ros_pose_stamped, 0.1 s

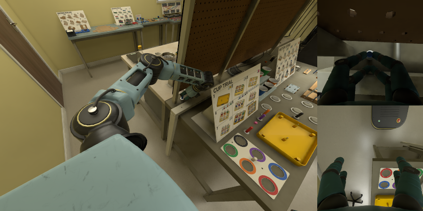R 379 -237 143, 0 0 -100, 0 100 0, 112, tips 19 -66 131, 19 66 131, -19 66 131, -19 -66 131. L 561 410 45, -1 47 -88, 100 1 0, 7, tips 19 10 130, 19 -13 131, -19 -5 130, -19 6 130. Base. Head 55 48. Camera 99 65 564, 38 55 -74, 82 -57 0
right_pose: {position: {x: 0.3786, y: -0.2370, z: 0.1427}, orientation: {x: -0.001, y: -1.000, z: 0.000, w: 0.001}}
right_gripper: {position: 0.1117}
right_thumb: {thumb_x: 0.0186, thumb_y: -0.0659, thumb_z: 0.1312}
right_index: {index_x: 0.0186, index_y: 0.0657, index_z: 0.1312}
right_middle: {middle_x: -0.0186, middle_y: 0.0657, middle_z: 0.1312}
right_ring: {ring_x: -0.0186, ring_y: -0.0657, ring_z: 0.1312}
left_pose: {position: {x: 0.5606, y: 0.4097, z: 0.0447}, orientation: {x: -0.685, y: -0.688, z: -0.168, w: 0.172}}
left_gripper: {position: 0.0070}
left_thumb: {thumb_x: 0.0186, thumb_y: 0.0103, thumb_z: 0.1301}
left_index: {index_x: 0.0186, index_y: -0.0128, index_z: 0.1307}
left_middle: {middle_x: -0.0186, middle_y: -0.0050, middle_z: 0.1301}
left_ring: {ring_x: -0.0186, ring_y: 0.0057, ring_z: 0.1299}
base: {forward: 0.0000, left: 0.0000, turn_left: 0.000}
head: {pan: 0.959, tilt: 0.837}

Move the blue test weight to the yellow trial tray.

right_pose: {position: {x: 0.3784, y: -0.2370, z: 0.1427}, orientation: {x: -0.001, y: -1.000, z: -0.001, w: 0.000}}
left_pose: {position: {x: 0.5611, y: 0.4091, z: 0.0569}, orientation: {x: -0.685, y: -0.688, z: -0.168, w: 0.172}}
left_gripper: {position: 0.0000}
left_thumb: {thumb_x: 0.0186, thumb_y: -0.0001, thumb_z: 0.1257}
left_index: {index_x: 0.0186, index_y: 0.0061, index_z: 0.1220}
left_middle: {middle_x: -0.0186, middle_y: 0.0123, middle_z: 0.1210}
left_ring: {ring_x: -0.0186, ring_y: -0.0111, ring_z: 0.1209}
base: {forward: -0.0002, left: -0.0001, turn_left: 0.000}
head: {pan: 0.957, tilt: 0.837}
